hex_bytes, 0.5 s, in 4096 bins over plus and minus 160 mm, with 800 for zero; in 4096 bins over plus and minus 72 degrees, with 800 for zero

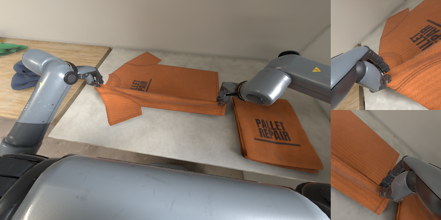R 252 407 305, -1 100 0, 14 0 99, 1, tips 16 35 124, 24 51 125, 6 54 125, -13 48 121. L -340 406 404, 0 100 1, -15 1 -99, 0, tips 19 -44 120, 25 -60 125, 6 -58 125, -13 -51 121. Base. Head 8 58. Camera 489, 0 85 53, 100 0 0

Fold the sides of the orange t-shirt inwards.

7F395864180080180EFFF80080080080080080080080080080080080080B65E6477FE80080EFFF800800800800800800800800800800800800800800800800800
